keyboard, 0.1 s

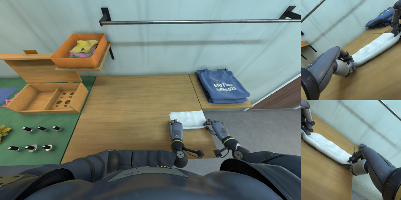R 364 634 242, -15 85 50, -12 -52 85, 1, tips 17 41 123, 21 57 125, 4 58 124, -12 53 121, -28 55 110. L 170 632 236, 10 85 52, -4 53 -85, 10, tips 15 -36 123, 21 -61 125, 4 -61 125, -13 -61 121, -28 -61 110. Base. Head -3 54. Camera 1454, 0 81 58, 100 0 0

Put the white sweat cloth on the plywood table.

R> x1 L> r1 w1 z13 index 0 -1 0 middle 0 -1 0 ring 0 -1 0 little 0 -2 0
